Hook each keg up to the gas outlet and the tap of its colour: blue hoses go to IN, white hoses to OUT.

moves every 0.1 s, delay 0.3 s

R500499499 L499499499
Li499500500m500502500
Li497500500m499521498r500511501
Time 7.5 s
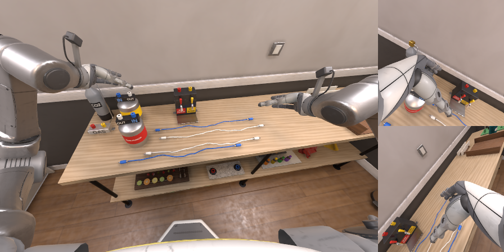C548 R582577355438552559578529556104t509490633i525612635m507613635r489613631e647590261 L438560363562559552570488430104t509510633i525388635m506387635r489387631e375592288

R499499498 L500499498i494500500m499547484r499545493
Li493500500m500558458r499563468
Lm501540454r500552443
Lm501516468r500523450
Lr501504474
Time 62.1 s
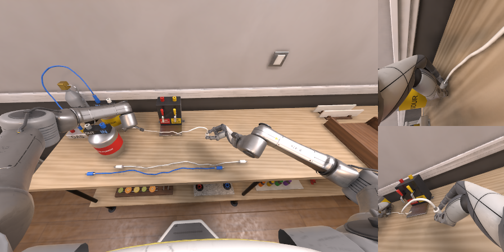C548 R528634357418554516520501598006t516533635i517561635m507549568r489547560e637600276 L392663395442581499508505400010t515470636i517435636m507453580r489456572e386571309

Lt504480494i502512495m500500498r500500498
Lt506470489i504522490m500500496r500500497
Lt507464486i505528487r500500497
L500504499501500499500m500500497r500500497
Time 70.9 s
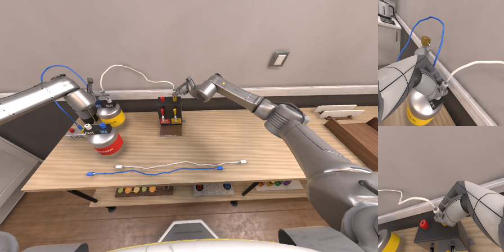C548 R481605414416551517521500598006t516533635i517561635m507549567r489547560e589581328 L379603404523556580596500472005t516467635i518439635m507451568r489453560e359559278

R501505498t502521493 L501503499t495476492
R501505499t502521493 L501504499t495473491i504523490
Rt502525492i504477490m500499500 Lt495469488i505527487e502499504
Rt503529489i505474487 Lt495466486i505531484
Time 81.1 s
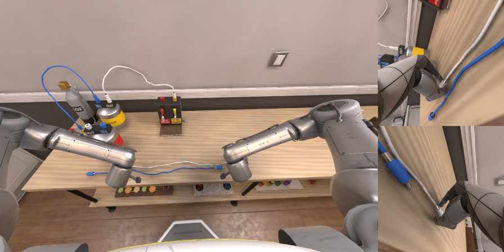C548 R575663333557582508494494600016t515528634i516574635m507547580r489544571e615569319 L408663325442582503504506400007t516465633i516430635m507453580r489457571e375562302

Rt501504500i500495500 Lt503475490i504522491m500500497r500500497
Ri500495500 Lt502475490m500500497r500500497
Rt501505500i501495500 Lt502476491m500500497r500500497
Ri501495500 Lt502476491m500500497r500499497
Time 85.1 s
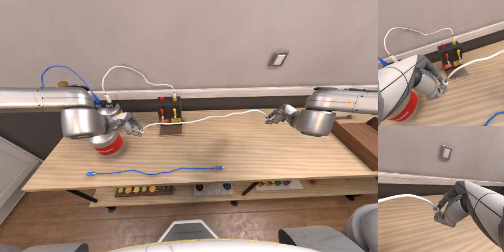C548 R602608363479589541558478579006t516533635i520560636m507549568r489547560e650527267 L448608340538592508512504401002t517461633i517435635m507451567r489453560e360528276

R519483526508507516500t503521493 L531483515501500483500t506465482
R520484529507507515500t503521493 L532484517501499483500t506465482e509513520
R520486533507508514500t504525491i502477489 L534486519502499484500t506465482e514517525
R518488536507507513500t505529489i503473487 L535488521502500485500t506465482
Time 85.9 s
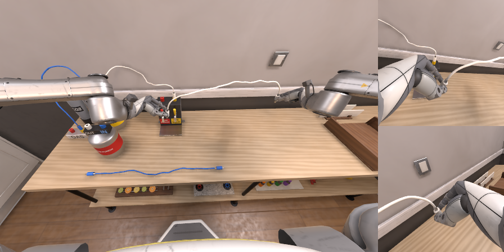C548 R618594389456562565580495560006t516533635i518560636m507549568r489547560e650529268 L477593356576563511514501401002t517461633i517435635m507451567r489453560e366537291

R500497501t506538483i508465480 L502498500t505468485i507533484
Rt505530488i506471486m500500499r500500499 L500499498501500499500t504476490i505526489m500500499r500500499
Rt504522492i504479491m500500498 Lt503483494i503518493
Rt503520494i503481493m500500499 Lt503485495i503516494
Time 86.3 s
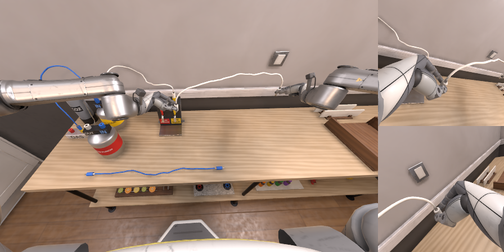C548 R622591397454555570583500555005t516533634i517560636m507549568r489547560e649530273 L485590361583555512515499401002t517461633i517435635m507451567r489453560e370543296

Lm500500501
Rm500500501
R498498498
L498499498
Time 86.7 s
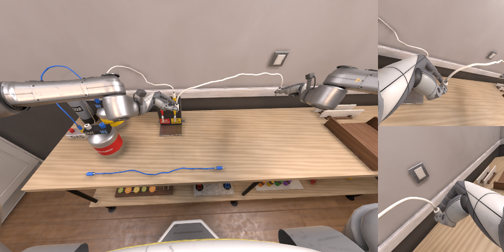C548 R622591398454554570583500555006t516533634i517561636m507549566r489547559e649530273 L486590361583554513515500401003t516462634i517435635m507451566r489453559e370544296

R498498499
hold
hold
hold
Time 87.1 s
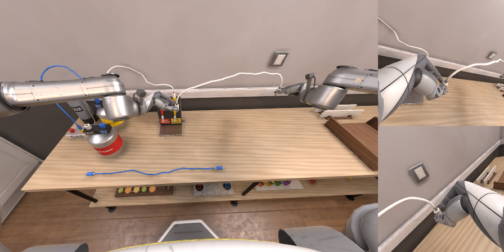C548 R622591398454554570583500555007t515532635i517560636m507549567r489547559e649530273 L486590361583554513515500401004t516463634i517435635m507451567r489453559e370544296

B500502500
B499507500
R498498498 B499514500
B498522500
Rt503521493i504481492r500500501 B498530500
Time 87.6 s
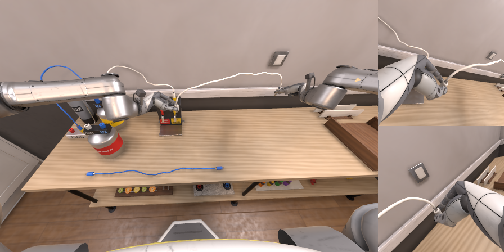C548 R622591398454554570583500555007t515532635i517560636m507549567r489547559e648530273 L485590361583555513515500401004t516463634i517435635m507451567r489453559e370544296

Rt503521493 B497537499
Rt503521493i503481492 B497543499
B496548500
B496554500
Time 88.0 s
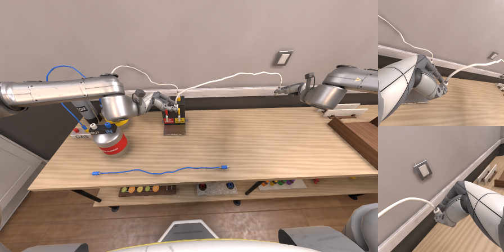C548 R621591398454554570583500555007t515532635i518560636m507549567r489547560e648530273 L485590361583555513515500401004t516463634i517435635m507451567r489453559e368544296

B495559499
B495562499
B495566500
B495569499
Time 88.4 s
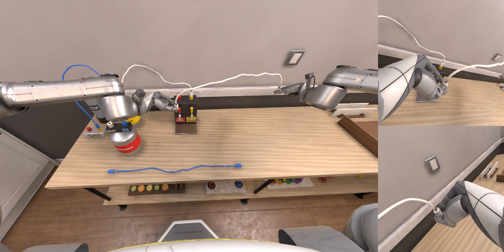C548 R621591398454554570583500555006t515532635i518560636m507549567r489547560e648530273 L485590361583555513515500401004t516463634i517435635m507451567r489453559e369544296

B494570499
B494571499
B494571500
B495570499
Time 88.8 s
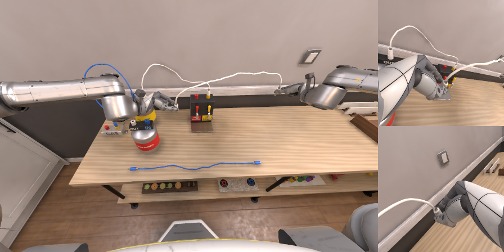C548 R621591398454554570583500555007t515532635i518560636m507549567r489547560e648530273 L485590361583554513515500401004t516463634i517435635m507451567r489453559e369544296

B495568499
B495566499
B495563500
B495559500
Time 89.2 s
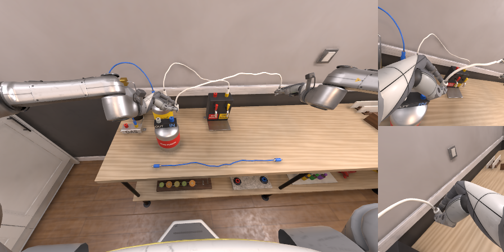C548 R622591398454554570583500555007t515532635i518560636m507549567r489547560e649530273 L486590361583554513515500401004t516463634i517435635m507451567r489453559e370544296

B495554500
B496548499
B497543499
B497536500
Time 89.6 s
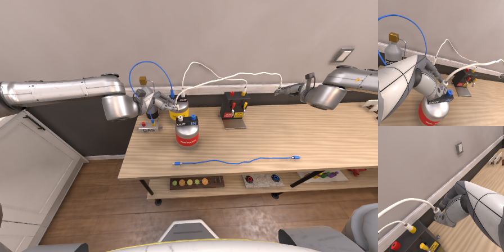C548 R622591398454555570583499555007t515532635i518560636m507549567r489547560e649530273 L486590361583554513515500401004t516463634i517435635m507451567r489453559e370544296

B498529500
B498522500
R502500499500500501500 B499515500
B499507500
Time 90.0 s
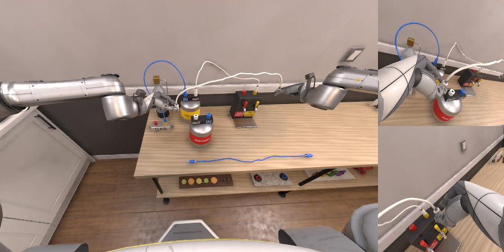C548 R622591398454555570583499555007t515532635i518560636m507549567r489547560e650530273 L486590361583554513515500401004t516463634i517435635m507451567r489453559e371544296

hold
hold
R501499498
Lt503483494i502515495r500500501
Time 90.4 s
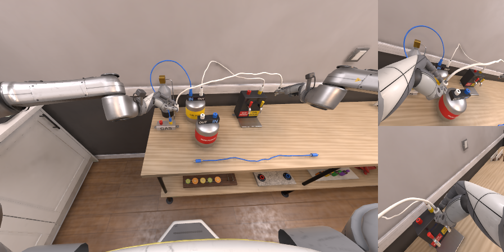C548 R622591398454554570583500555007t515532635i518560636m507549567r489547560e650530273 L486590361583554513515500401004t516463634i517435635m507451567r489453559e371544296

hold
hold
hold
hold
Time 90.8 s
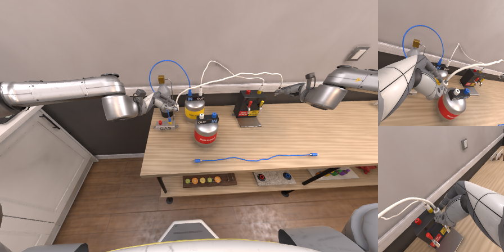C548 R622591398453554570583500555007t515532635i518560636m507549567r489547560e648530273 L485590361583555513515500401004t516463634i517435635m507451567r489453560e370544296

Rt503521493
Rt503521494
R498499500t503521494 L500499499
R497499502t503521493 L501500500
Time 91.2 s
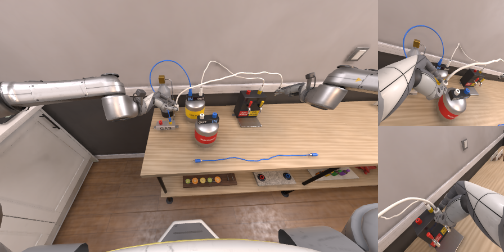C548 R622591398453554570583500555007t515532635i518560636m507549567r489547560e649530273 L486590361583554513515500401004t516462634i517434635m507451567r489453560e370544296

R495501508t503522493 L505502504
R492503516t503522493 L510504507
R489506524t503521493 L516506511
R486508529t503521493 L520508514
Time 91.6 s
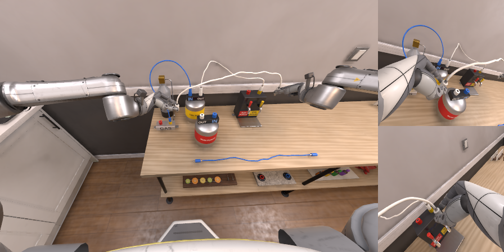C548 R621591399453554570583500555007t515532635i518560636m507549567r489547560e649530274 L486590361583554513515500401004t516462634i517434635m507451567r489453560e370544297

R485511531t503524492i504478490 L521511515
R486513530t504528490i505475488 L521513514t503481493i503518493
R488513525t504532488i506471485 L518513511t503477491i504522491
R490511519t505536485i507468482 L514512509t504473488i505526489
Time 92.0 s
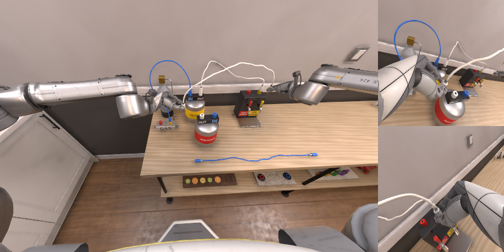C548 R616595410453554570583500556007t515532634i518560636m507549567r489547560e645534284 L494594367583555512515500401004t516462634i517434635m507451567r489453560e376548303

R492507511t505540482i507465479 L508508505t503477490i504522491
R495503505t505536485i507469483e492503512 L504504502500499500500t502484494i502515495r500500499
R498500502t503528490i504476488m500500499r500500499 Lt502485495
Rt502521494i503482493 Lt502484495
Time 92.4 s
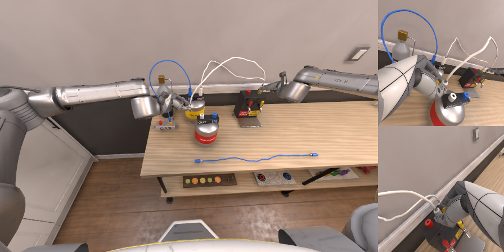C548 R612601421453554570583501556006t515532635i518559635m507549567r489547560e639540294 L502600372583554512515500401003t517462633i517435635m507451567r489453560e384554309

R499499498t502521493 Lt502484495
Rt502521494i502481492m500500501
Rt502520494
Rt502520494r500500501 Lt502484494i503516494r500500501
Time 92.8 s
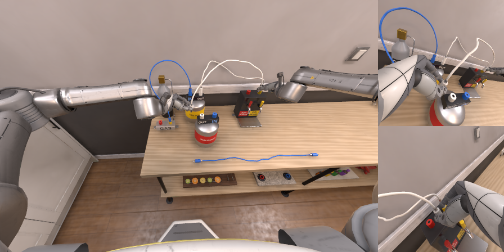C548 R611602422453554570583500555006t516532635i518560636m507549566r489547559e638541297 L502601373583555513515500401003t517462634i517434635m507451567r489453559e385556311

Rt502521494 Lt502484494
Rt502521494 Lt502484494
Rt502521494 Lt502484494
Rt502521493 Lt502484494
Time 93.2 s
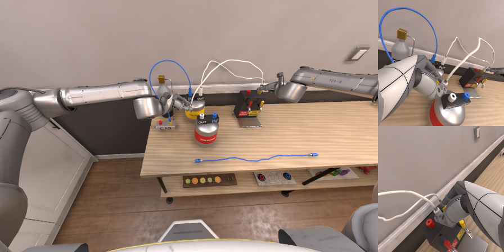C548 R611602422453554570583500555006t515532635i517560636m507549567r489547560e638541297 L502601373583555513515500401003t517462634i517434635m507451567r489453560e385556311

R499499499500499500500t502521493 Lt502484494
Rt502521493 Lt502484494
Rt502521494 Lt502484494
R499498498t502521494 Lt502484495
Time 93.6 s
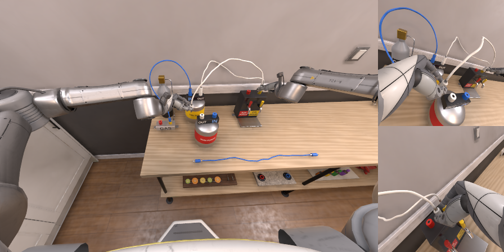C548 R611602422453554570583500555006t515532635i517560636m507549567r489547560e638541297 L502601373583555513515500401003t517462633i517434635m507451567r489453560e385556311

R497498500t502521494 L502500498t502484495
R494498503t502521494 L506500498501500499500t502484495
R489499508501500500500t502521493 L513500497501500498500t502484494e511506507
R485500514502500500500t502521493 L519500496501500498500t502484494e515510509
R483500516t502521493 L523501495501500498500t502484494e518514510
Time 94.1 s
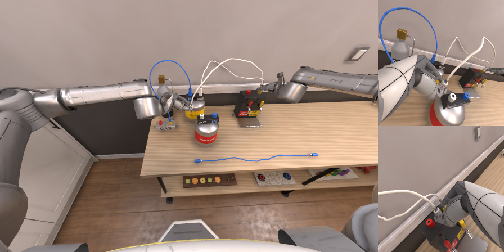C548 R611602422453554569583500556006t515532635i517560636m507549567r489547560e638541297 L503601373583555513515500401004t516462634i517434635m507451567r489453560e386556311

R483500515501501500500t502520494 L522502496t502484494
R486501511t502520494 L517502496t502484494
R491502506501500500500t502521494 L510503497501500499500t502484495
R495502502t502521494 L505503497t502484495
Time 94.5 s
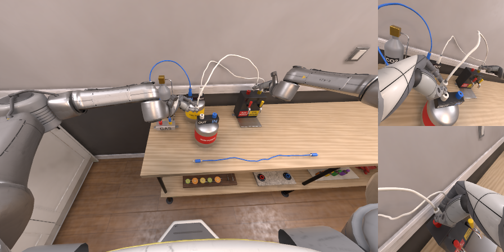C548 R605603428453553570583500556006t516532635i517560636m507549567r489547560e634543303 L511601372584552513515501401004t516462633i517434635m507451567r489453560e391560314

R498501499t502521494 L501502498t502484495
Rt502521494 Lt502484494
Rt501521493 Lt502484494
R499499499t501521493 Lt502484494
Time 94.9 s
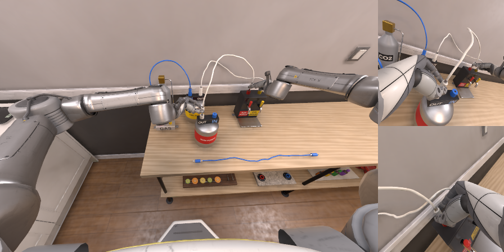C548 R601604432453553571583499556006t515532635i517560636m507549567r489547560e631545306 L517603371585551514515501401004t516462634i517434635m507451567r489453560e395564316

Rt501521493 Lt502484494
Rt501520494 Lt502484494
Rt501520494 Lt501484495
R499499498t501520494 Lt501484495
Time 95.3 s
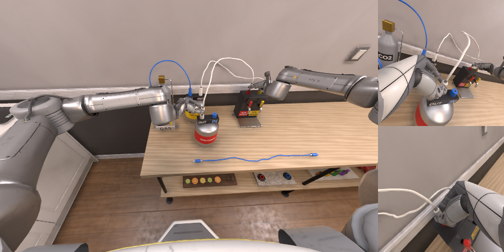C548 R601604432453553571583499556006t516532635i517560636m507549567r489547560e631546306 L517603371585551514515501401004t516462633i517434635m507451567r489453560e395565316

R499500498t501521494 L499501498500500501500t501484495
R499502498t501521494 L498503498500500502500t502484494
R498504498t501521493 L499504499t502484494
R498504498t501521493 L499504499t502484494
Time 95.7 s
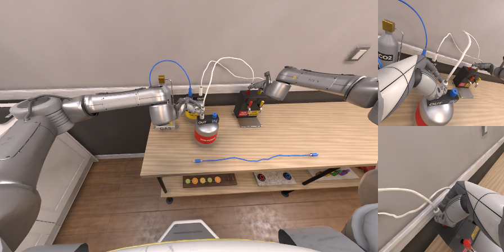C548 R602604432453553571583499556006t515532635i517560636m507549567r489547560e631546306 L517603371585551514515501401004t516462634i517434635m507451567r489453560e395565316

R498504498t501521493 L499504498t501484494
R499504499t501524491i504476489 L499504499t502482493i503517494
Rt502528490i505472487 Lt502478492i503521492
Rt502532487i505469484 Lt503475489i504525489
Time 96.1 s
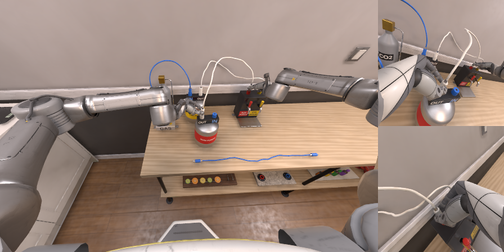C548 R601606432453552571583499556006t516532635i518560636m507549567r489547560e631547307 L516605371584553514515502401003t517462633i517434635m507451567r489453560e396565316

R499502499t503536485i506466481 Lt503471487i504529487
Rt504539482i507463478 Lt504468485i506532485
Rt504540481i507461476 Lt504465482i507535482
Rt504540481 Lt505465482
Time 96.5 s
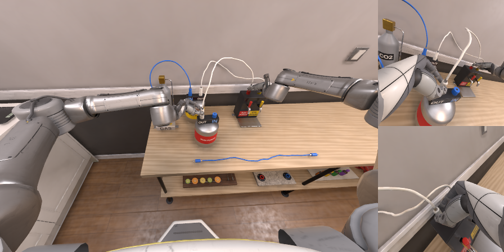C548 R602607432453552571583499556006t516533634i518560636m507549567r489547560e631548307 L517606372584552514515502401003t517462633i517434635m507451567r489453560e396566317

Rt504540482 Lt504465482
Rt504540482 Lt504465483
R499502499500500500500t504540482 Lt504466483
Rt504540481 Lt504465482
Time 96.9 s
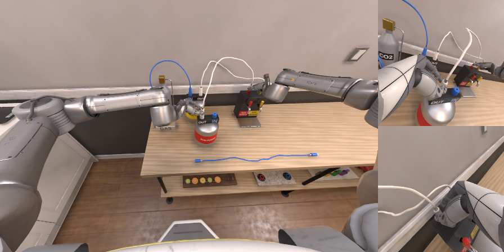C548 R602607432453552571583499556005t516533634i518560636m507549567r489547560e631548307 L517606372584552514515502401002t517461633i517434635m507451567r489453560e396566317

R498503499t504540481 L500503499t504465482
R498505500t504540481 L500504499t504465482
R498509500t504540482 L500506499t504466483
R498511500t504539482 L500507499t504466483
R499513500t504539482 L500509500t504466483
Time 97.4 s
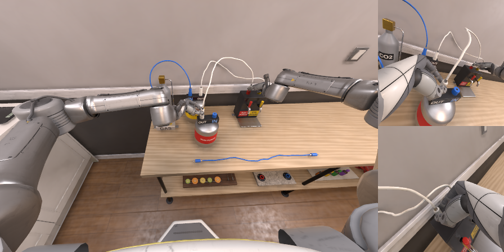C548 R601607432453552571583499556005t516533634i518560636m507549567r489547560e631548307 L517606372584553514515502401002t517461633i517434635m507451567r489453560e396566317

R499515501t504539482 L501512501t504466483
R499518502t505540481i507462477 L502514502t504466483
R499521503t505540481 L502515503t504466483i507536481
R499520503t505539481 L502513503t504466483
